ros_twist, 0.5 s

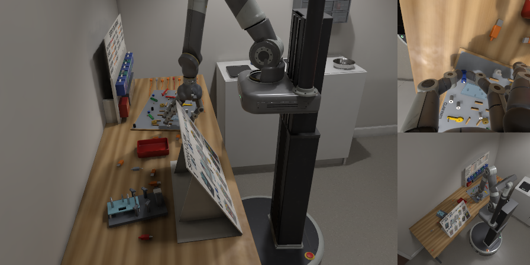R 384 -93 906, 7 1 -100, 97 21 7, 5, tips 0 -15 175, 30 112 167, 0 14 177, -30 111 167. Base. Camera 289 1281 1611, 3 -87 -50, -100 -2 -4

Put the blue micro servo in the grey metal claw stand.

twist: {linear: {x: -0.001, y: 0.000, z: 0.043}, angular: {x: 0.00, y: 0.00, z: 0.00}}
gripper: {position: 0.000}
thumb: {thumb_x: 0.000, thumb_y: 0.000, thumb_z: 0.000}
index: {index_x: 0.000, index_y: -0.018, index_z: 0.011}
middle: {middle_x: 0.000, middle_y: 0.000, middle_z: 0.000}
ring: {ring_x: 0.000, ring_y: -0.018, ring_z: 0.011}
cmd_vel: {linear: {x: 0.000, y: 0.000}, angular: {z: 0.000}}
